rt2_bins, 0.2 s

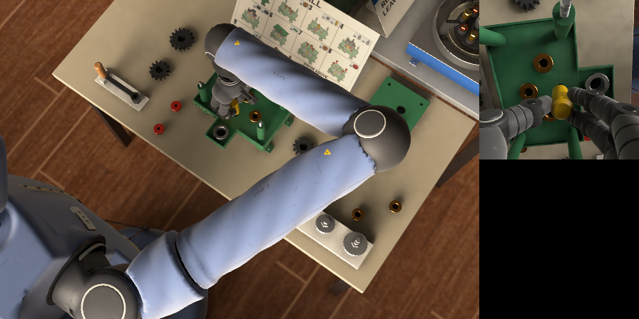R 638 -67 931, 0 0 -100, -98 17 0, 16, tips 0 -19 176, 15 19 178, -15 19 177. Base. Camera 196 -504 2509, 19 20 -96, 59 -81 -5

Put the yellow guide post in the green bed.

0 128 128 123 128 128 128 253 128 128 128 128 128 128 128 128 128 128 128 128
